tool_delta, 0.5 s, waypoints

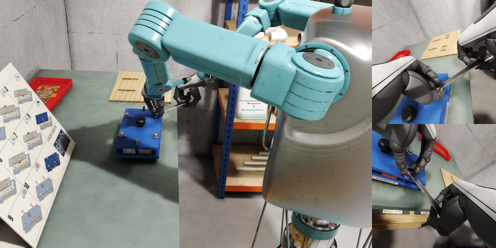R 28 573 1142, 0 100 0, -84 0 54, 0, tips 17 41 105, 20 52 108, 6 44 68. L -65 558 1076, 21 95 24, 59 7 -80, 15, tips 15 -32 124, 24 -62 125, 7 -62 125. Base. Camera 635, 2 49 87, 100 -5 0

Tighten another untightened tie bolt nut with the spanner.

R500499501500500500501t500502500i499498498m500500500 L499500502500501500486t500496499i500502499m500501499 B500500500
